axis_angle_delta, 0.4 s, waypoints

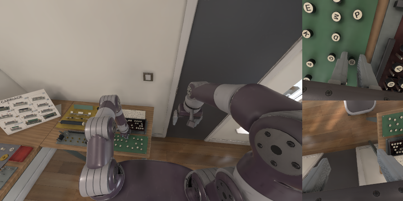R 322 -139 442, 0 0 -100, 0 100 0, 94. L 399 255 20, 0 0 -100, 100 -3 0, 22. Base. Camera 21 8 928, 67 6 -74, 9 -100 0

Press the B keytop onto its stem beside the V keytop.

right position: -0.1 0.0 0.0
left position: 0.0 0.0 0.0; gripper: 1.0
base: 0.0 0.0 0.0
